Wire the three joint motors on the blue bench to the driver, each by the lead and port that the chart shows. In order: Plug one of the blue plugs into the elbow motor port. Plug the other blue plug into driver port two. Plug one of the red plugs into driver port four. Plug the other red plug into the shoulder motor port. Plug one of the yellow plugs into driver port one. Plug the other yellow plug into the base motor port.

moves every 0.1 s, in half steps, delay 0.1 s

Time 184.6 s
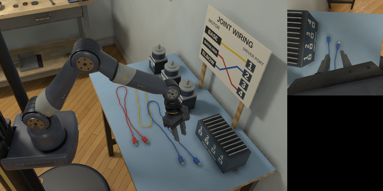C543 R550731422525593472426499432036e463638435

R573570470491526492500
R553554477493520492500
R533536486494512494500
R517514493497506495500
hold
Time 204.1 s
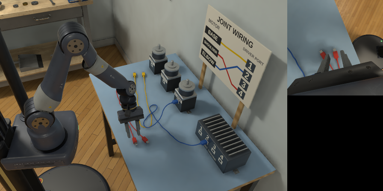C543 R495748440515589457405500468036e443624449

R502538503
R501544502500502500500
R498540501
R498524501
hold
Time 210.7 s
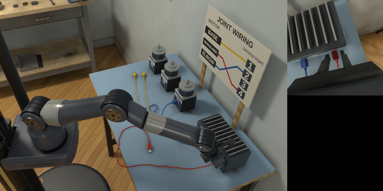C543 R586746407542589519540500409036e482670414

R472464495500508500500
R447448500500524500500
R423440509500542500500
R412448523499556498500
R412468531500564500500
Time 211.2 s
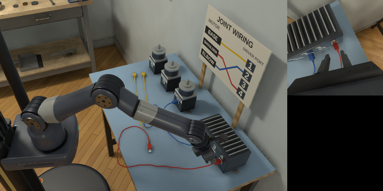C543 R573735407545589508518500402036e469645419

R414482535501568502500
R416490534500568500500
R412500536498570501500
R411510537499570503500
R411518534501570502500
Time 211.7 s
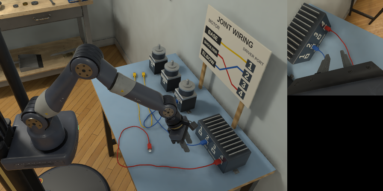C543 R549732417541589480455500411036e455630432

R411526534500570500500
R410534535500572500500
R410538535500570500500
R411540534500568500500
R419542535501564502500
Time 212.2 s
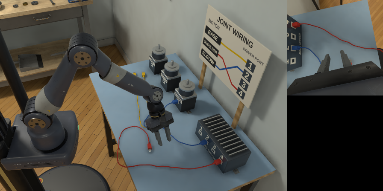C543 R525741427520589459410501456036e453630442

R435536528501550502500
R457524517500532500500
R477512508500518500500
hold
R499500498
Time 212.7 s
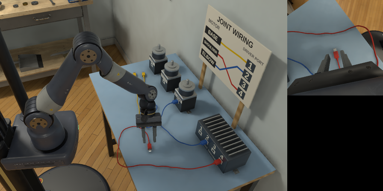C543 R513748432505589454401500489036e455632446

hold
hold
hold
R501518502500502500497
R501536502500504500500
R501544502
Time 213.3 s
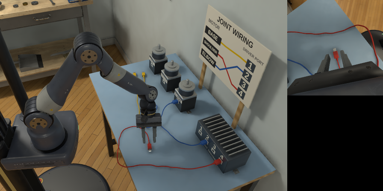C543 R513751432504589455400500490033e458634447

R500538500
R498524501
hold
hold
R499498498502500499467
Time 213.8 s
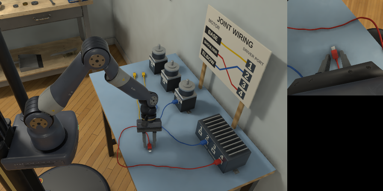C543 R514758433504589454400500491033e461638448

hold
hold
hold
hold
hold
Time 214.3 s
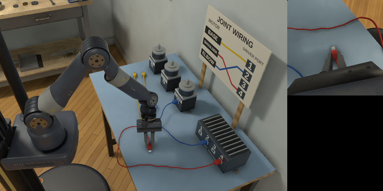C543 R514758433504589455400500491017e461637448

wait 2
R497480499
R498456504500498500500
R499432523500486500500
R498420549500470500500
R497442580498452501500
R497472605500438500500
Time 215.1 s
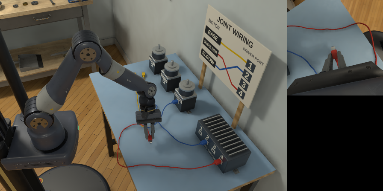C543 R514743441512589456403500475017e450628450

R496494615501434502500
R497500617501432502500
R496504619502432499500
R496502619502432499500
R496502622503430501500
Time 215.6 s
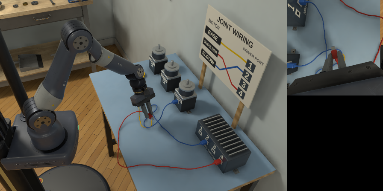C543 R513742473535589471437500422017e442627461

R495504620503430501500
R492504620501432502500
R491502622500432500500
R494502623502432499500
R499506620503434501500
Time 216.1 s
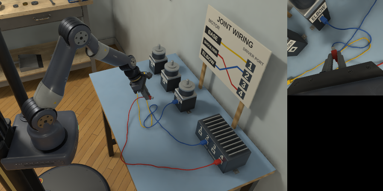C543 R511742507545589498497499400017e440630470

R516512613503440501500
R536518599503452501500
R543520568502472499500
R539516536502488499500
R523506512
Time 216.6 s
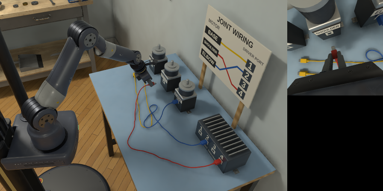C543 R518747533542589517539499408017e447640478

hold
hold
R500498496
hold
hold
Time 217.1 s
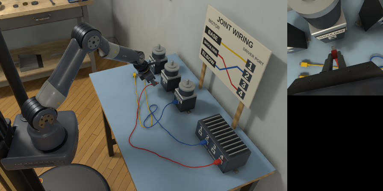C543 R520747533542589518540500408017e448640478

hold
R500498496
hold
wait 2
R513496499
R526494501
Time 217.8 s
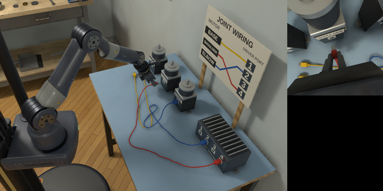C543 R520747533542589518540500408017e448641478

R526496501
R519496505
R516496505500502500500
R514498504
R512498505
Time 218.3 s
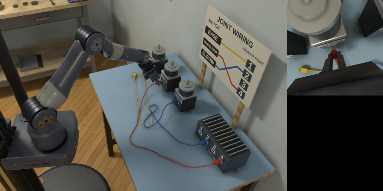C543 R527747534541589518539500408017e451644479

R511498503
R515498503
R516498505
R519498505
R522500506
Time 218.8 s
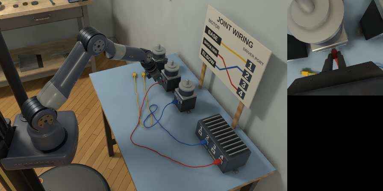C543 R529747536540590517539500408017e453646480

hold
R514498504
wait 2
R508498502
R503498498502500496519
R502498499
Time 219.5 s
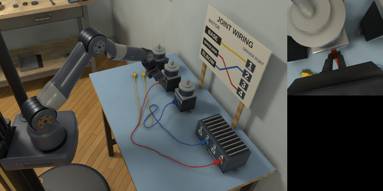C543 R530747536541590518540500408018e453646480

hold
hold
R496494498
R488482495500498500500
R476470495500494500500
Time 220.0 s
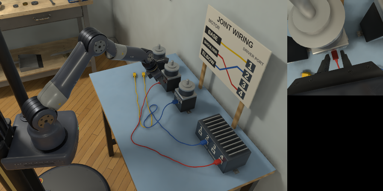C543 R530745536541589518540500408036e452645479

R461460508500476500500
R449460524500458500500
R451478539500446500500
R459500549500438500500
R464512555500436500500
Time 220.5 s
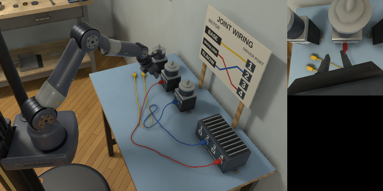C543 R518739544531589532573500431036e448640478

R463512553500436500500
R462514551501436502500
R462518551501436502500
R464524550500438500500
R466526545500442500500
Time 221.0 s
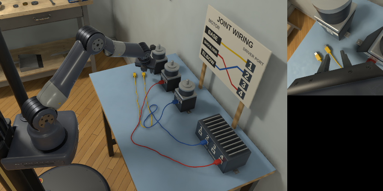C543 R508744559507589544599500484036e451648483

R473522534503456501500
R481514520503470501500
R491506508500486500500
R497500502500496500500
hold
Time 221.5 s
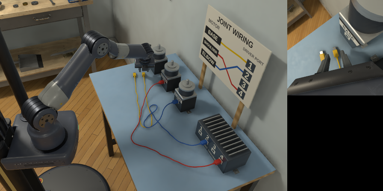C543 R504748565496589545600500509036e454654487

hold
R497514499500500500497
R497532502
R498540501
R499536498
R499520498
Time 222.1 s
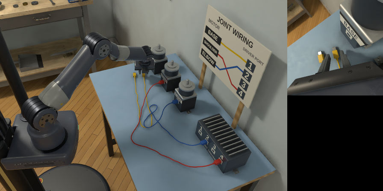C543 R504755565495589545600501509033e455658489

hold
hold
R498498497501500497467
hold
R499496498500500500500
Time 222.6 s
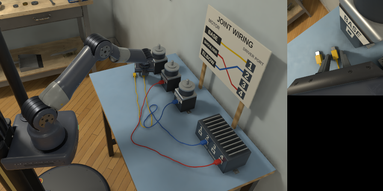C543 R504757565496589545600500509026e455658489

R499498498
hold
hold
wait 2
R498478497
R501456493
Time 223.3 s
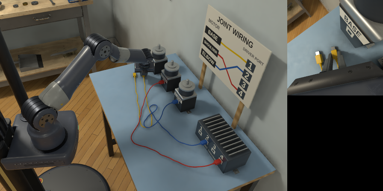C543 R504756565496589545600500509017e455657488

R508430477500506500500
R514418455500512500500
R523430427500520500500
R534454402500528500500
R539472390500530500500
